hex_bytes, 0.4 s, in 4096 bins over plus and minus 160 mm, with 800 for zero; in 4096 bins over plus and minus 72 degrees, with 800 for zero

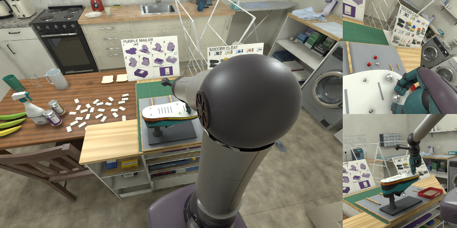R 96 539 495, 0 100 -1, 62 1 79, 22, tips 15 28 125, 24 65 125, 6 65 125, -10 40 66, -22 39 60. Base. Camera 770, 0 76 65, 100 0 0

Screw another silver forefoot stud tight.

8047FE8058027FB5E6C54800800800800800800800800800800800800800800800800800800
